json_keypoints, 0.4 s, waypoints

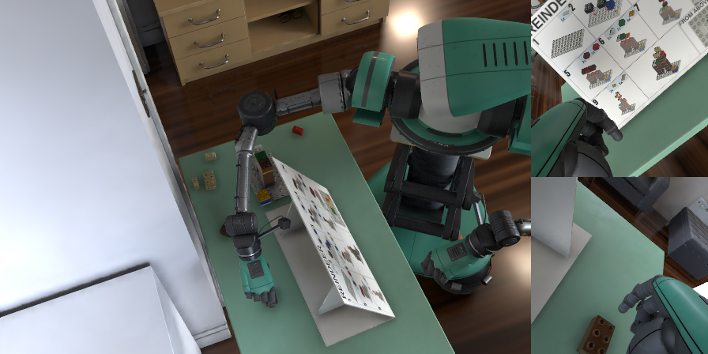R 632 -349 51, -1 0 -100, 83 56 -1, 41, tips 15 8 124, 15 85 125, 7 44 74, -10 40 66, -21 39 59. L 486 56 122, 0 -4 -100, -52 85 -3, 30, tips 15 -16 124, 15 -77 125, 7 -44 74, -10 -40 66, -22 -39 59. Base. Camera 1163 -52 1546, -49 -23 -84, -30 95 -8
{"right": {"points": [632.3, -348.6, 170.7, 606.4, -366.2, 51.0, 656.8, -332.0, 50.5], "thumb": [15.4, 8.3, 124.2], "index": [15.0, 85.0, 125.4], "middle": [6.6, 43.5, 73.9], "ring": [-10.2, 40.1, 65.7], "little": [-21.3, 39.1, 59.3]}, "left": {"points": [486.9, 60.3, 242.0, 473.5, 77.0, 121.4, 499.3, 34.7, 122.8], "thumb": [15.1, -15.7, 123.8], "index": [15.3, -76.9, 125.2], "middle": [6.5, -43.7, 74.0], "ring": [-9.7, -40.4, 65.8], "little": [-21.7, -39.2, 59.1]}, "base": [0.0, 0.0, 0.000]}

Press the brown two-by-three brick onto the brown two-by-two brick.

{"right": {"points": [628.8, -346.9, 154.4, 605.3, -362.6, 34.5, 650.9, -331.8, 34.2], "thumb": [15.4, 13.3, 124.2], "index": [14.9, 81.0, 125.4], "middle": [6.6, 43.5, 74.0], "ring": [-10.2, 40.0, 65.6], "little": [-21.6, 39.1, 58.6]}, "left": {"points": [486.4, 60.5, 242.4, 473.1, 77.1, 121.7, 498.9, 35.0, 123.2], "thumb": [15.2, -15.8, 123.5], "index": [15.3, -77.6, 125.4], "middle": [6.5, -43.6, 73.5], "ring": [-9.8, -40.4, 65.9], "little": [-21.2, -39.4, 58.7]}, "base": [0.1, 0.0, 0.000]}
